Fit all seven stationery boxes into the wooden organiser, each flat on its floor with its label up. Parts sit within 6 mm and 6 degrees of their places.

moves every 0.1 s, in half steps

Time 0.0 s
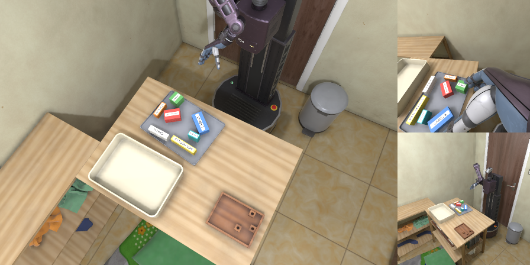C567 R493759435482568429419531550081t513490603i518589604m503590605r489590602l476588586e490684496

R502500499
B501500503
B503502509
B506504519
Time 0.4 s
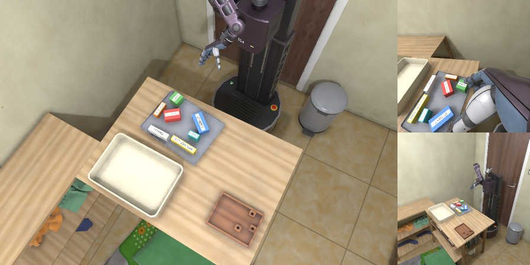C567 R494759434483568429418531549081t513490603i518589604m503590605r489590602l476588586e490684495

B509506529
B512507538
B515509547
B518511555
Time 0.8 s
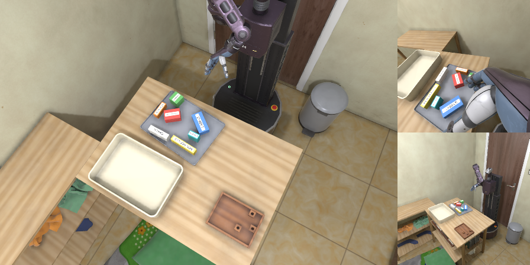C567 R502759421492568427413531539081t513490603i518589604m503590605r489590602l476588586e491684483

B520513563
B522514568
B523515574
B525516578
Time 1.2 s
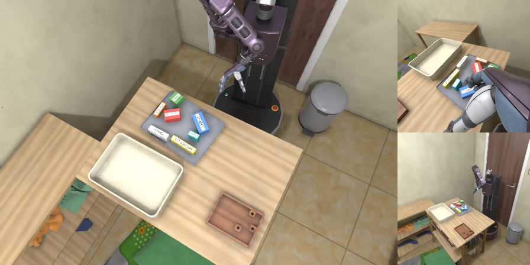C567 R520759401506568427407531521081t513490603i518589604m503590605r489590602l476588586e496684460

B526517583
B527518585
B526518585
B527519586
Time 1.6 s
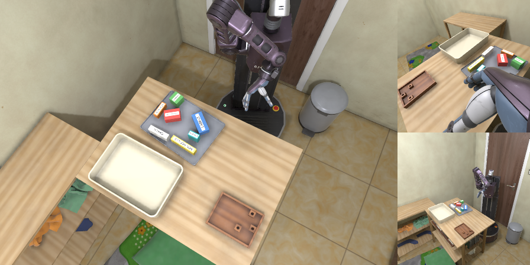C567 R546759381524568431405531498081t513490603i518589604m503590605r489590602l476588586e508684434

B526518584
B526517582
B524516579
B523515574
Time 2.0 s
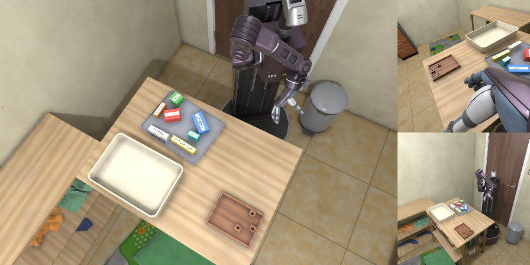C567 R574759370539568438408531476081t513490603i518589604m503590605r489590602l476588586e526684411

B521514569
B520513562
B517511554
B515509547
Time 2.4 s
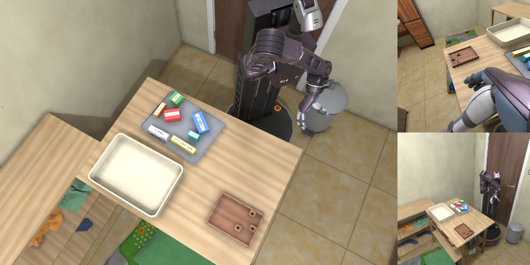C567 R597759366549568446414531460081t513490603i518589604m503590605r489590602l476588586e543684398

B512507537
B509506528
B506504519
B503502509
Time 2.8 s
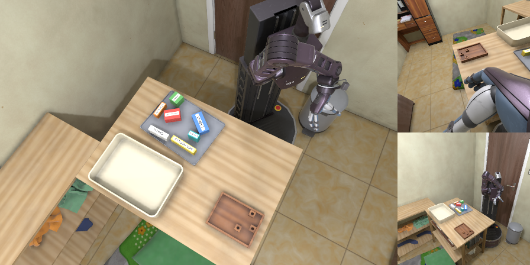C567 R607759365553568450417531454081t513490603i518589604m503590605r489590602l476588586e552684392

hold
hold
hold
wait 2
E496500
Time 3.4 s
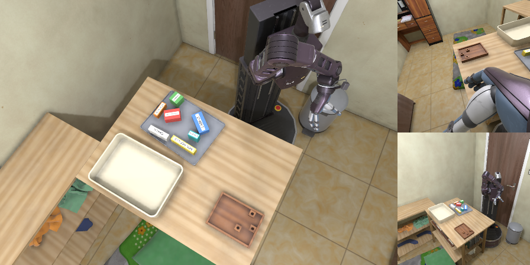C567 R607759365553568450417531454081t513490603i518589604m503590605r489590602l476588586e552684392

E478501
E449502
E415504
E384505
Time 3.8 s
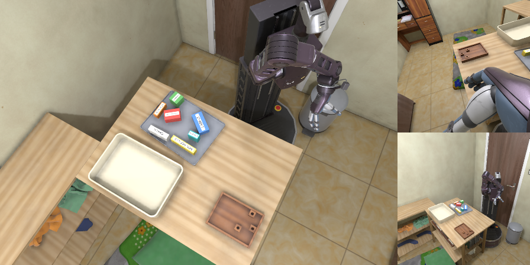C567 R607759365553568450417531454081t513490603i518589604m503590605r489590602l476588586e552684392

E361506
E347506
E345506
E355506
